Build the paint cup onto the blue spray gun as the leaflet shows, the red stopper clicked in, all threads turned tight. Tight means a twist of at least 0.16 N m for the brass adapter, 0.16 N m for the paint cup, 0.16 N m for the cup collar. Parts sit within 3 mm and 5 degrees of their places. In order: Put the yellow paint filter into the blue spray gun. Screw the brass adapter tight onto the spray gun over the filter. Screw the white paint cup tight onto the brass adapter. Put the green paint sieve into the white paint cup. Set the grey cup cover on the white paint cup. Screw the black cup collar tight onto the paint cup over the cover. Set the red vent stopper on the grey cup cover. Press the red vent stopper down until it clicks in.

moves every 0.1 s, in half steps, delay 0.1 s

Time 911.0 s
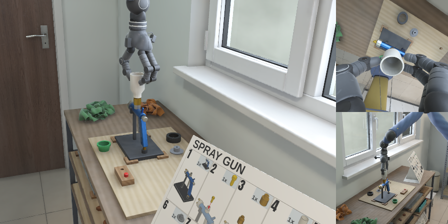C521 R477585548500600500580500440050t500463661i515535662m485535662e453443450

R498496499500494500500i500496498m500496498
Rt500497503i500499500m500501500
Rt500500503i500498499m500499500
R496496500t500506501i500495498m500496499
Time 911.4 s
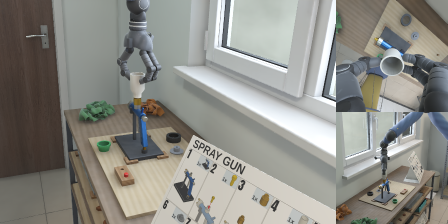C521 R477585548500600500581500442048t500463662i515533660m485534661e453443450

Rt500512495i500490497m500491497
Rm500491496
Rt500510494i500490497
Rm500492497
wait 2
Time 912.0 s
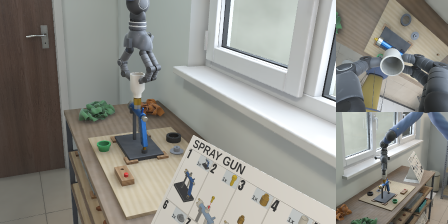C521 R477585548501600500581500442043t500465660i515531660m485531660e452443450

hold
R497496501500544500500e538526488
R497496501500586500500
R498498499500602500500
R496496500500602500500
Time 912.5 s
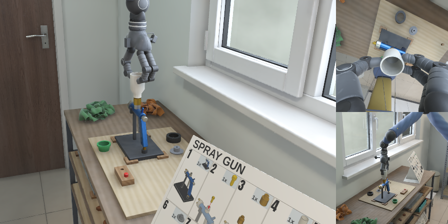C521 R477585548501600500551500414043t500465660i515530660m485531660e460448447

R496496500500602500500e540536489
R497496501500602500500
R496496500500602500500
R496496500500602500500e534534491
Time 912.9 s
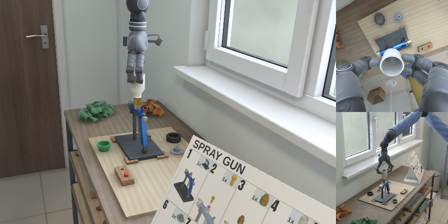C521 R477585548500600500477500403043t500465660i515530660m485531660e468456444

R496496498501602498500
R496496500501600498500
R496496500500598500500e527534494
R496496500500598500500
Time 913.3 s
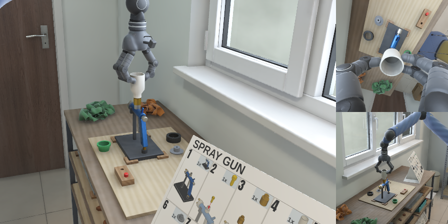C521 R477585548500600501416501446043t500465660i515530660m485531660e474462442

R496496500500596500500
R496496500500598500500e523530497
R496496500500598500500
R496496500499598497500
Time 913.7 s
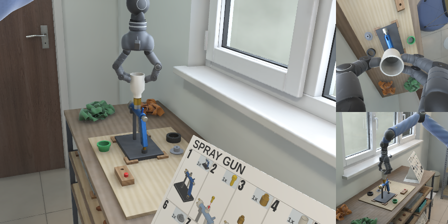C521 R477585548500600501401500517043t500465660i515530660m485531660e479469441

R496496500498598499500e519530502
R496496500500598500500
R496496500501598498500
R496496500499596497500e516528503
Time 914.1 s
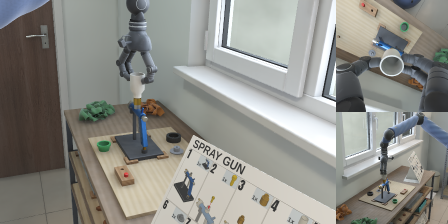C521 R477586548500600501439499579043t500465660i515530660m485531660e484475440

R496496500498596499500
R496496500500596500500e514526504
R496496500500598500500
R496496500498598499500e511524505
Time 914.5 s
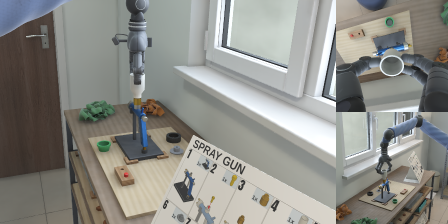C521 R477586548500600501507499600043t500465660i515530660m485531660e487481440

R497496501498598499500
R496496500498590499500t500508497i500493497m500495498e509520504
R496496500500556500500t500503499i500498499m500498499
R496496500500520500500t500499501i500501500m500501500
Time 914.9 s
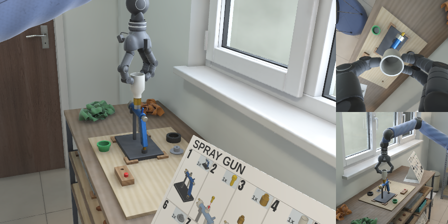C521 R477586548500600501568499573043t500465660i515530660m485531660e489484440

Rt500498503i500502500m500502500
Rt500497506i500503500m500503501
Ri500503501
Rt500500501m500502502
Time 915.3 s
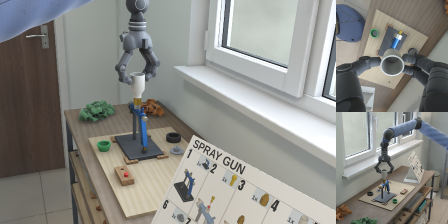C521 R477586548500600501571499571049t500462665i515533660m485534660e489484440

Rt500501498i500502502m500502502
Ri500503504m500503503
Rt500499499m500502503
Rt500499499
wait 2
R497496501500460500500
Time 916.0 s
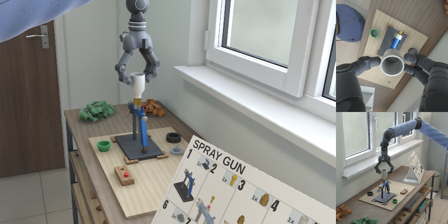C521 R477586548500600501571499571053t500461663i515537664m485538665e489484440

R496496500500418500500e492486503
R496496500500402500500
R496498498500402500500e488478502
R498498499500404500500
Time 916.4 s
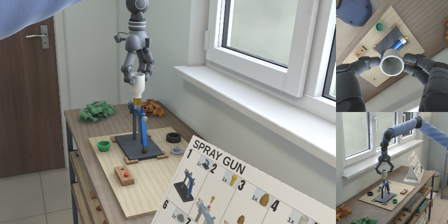C521 R477585548500600501520500598054t500461663i515537664m485538665e486480440

R498496499501404498500
R496498498500402500500e486478503
R498498499500402500500
R497496501500404500500
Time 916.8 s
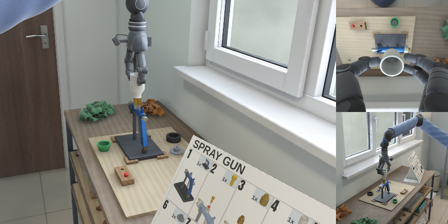C521 R477585548500600500442500581054t500461663i515537664m485538665e483474440

R497498501500402500500e483476504
R498498499501402498500
R497496501501402498500
R497496501500404500500e482476505
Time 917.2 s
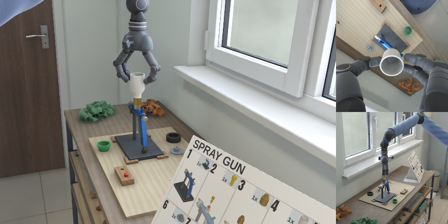C521 R477585548501600500404500529054t500461663i515537664m485538665e479469441

R498498499500404500500
R497496501500402500500e480474506
R497496501500402500500
R497498501500402500500e476474509
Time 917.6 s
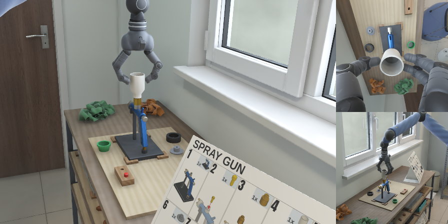C521 R477585548500600500409501458054t500461663i515537664m485538665e474462442

R497498501500400500500
R496496500500400500500e474472510
R497496501502400501500
R497498501502400501500e472474510
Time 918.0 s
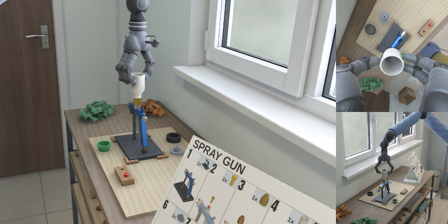C521 R477585548500600500463500407054t500461663i515537664m485538665e468455444

R497498501500398500500
R496496500501398498500
R497496501501398498500e469474515
R497498501500398500500
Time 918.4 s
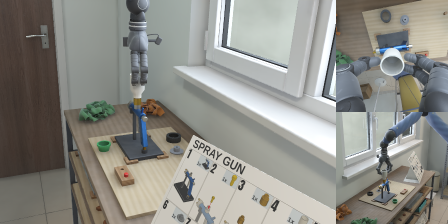C521 R477585548501600500538500408054t500461663i515537664m485538665e460449447

R497496501500406500500t500503497i500496496m500496495e469476517
R496498500500442500500t500506496i500495496m500495496
R498496499500480500500t500504496i500495497m500495497
Rt500500499i500496499m500496499
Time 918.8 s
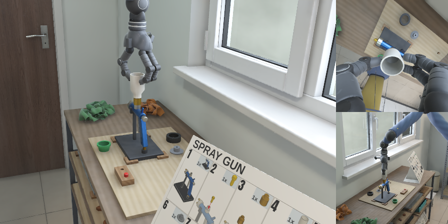C521 R477585548501600500581499442046t500465660i515534661m485534661e455445449

Rt500496503i500502500
Rt500500502i500498499m500498499
Rt500506499i500495498m500496498
R495498502t500511497i500491497m500492497
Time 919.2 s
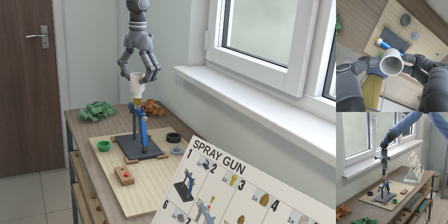C521 R477585548501600500581500441046t500463662i515532660m485531660e455445449

R495498502500506500500t500510497i500492497m500492497
R497498501500542500500t500510495i500491497m500490497e533526490
R497498501500582500500
R498498499500600500500
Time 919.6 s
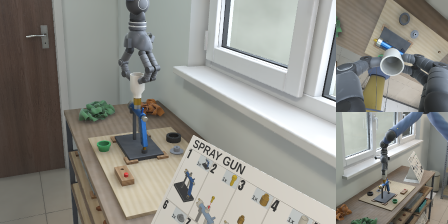C521 R477585548500600500566500425042t500466661i515530659m485530660e461449447

R496498500500602500500m500491497
R497498501500602500500e536536492
R497496501500602500500
R496498500500602500500
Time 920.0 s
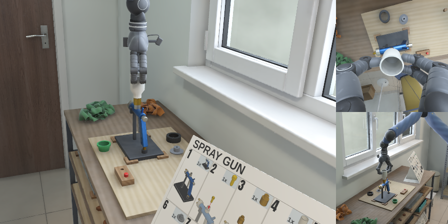C521 R477586548500600501496501400042t500465661i515530659m485530660e468456444

R496498500500602500500e531536494
R498496499498602499500
R496496500498600499500
R496498500501598498500e528534495
